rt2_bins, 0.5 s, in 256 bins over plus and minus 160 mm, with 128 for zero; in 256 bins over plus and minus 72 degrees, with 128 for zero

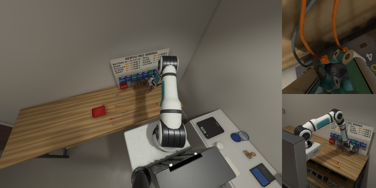R 724 -203 56, 70 -3 -72, 72 10 69, 38, tips 0 28 100, 11 -4 145, 16 22 108, -15 20 107, -15 -6 147. Camera 9 162 950, 53 -18 -83, -33 -95 0

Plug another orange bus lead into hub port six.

0 126 128 128 128 128 128 194 128 128 128 139 125 131 128 128 128 128 128 128 118 124 130
